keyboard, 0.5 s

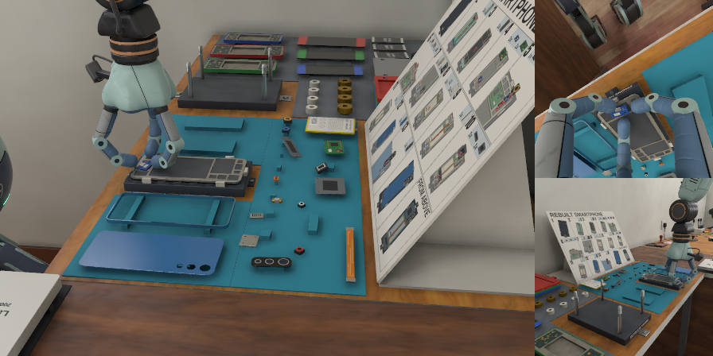R -169 381 753, 0 100 -1, 92 0 38, 24, tips 0 -21 133, 17 9 132, -17 10 132. Base. Camera 399, 0 47 88, 100 0 0

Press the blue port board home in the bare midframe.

> r6 index 0 1 1 middle 0 0 1
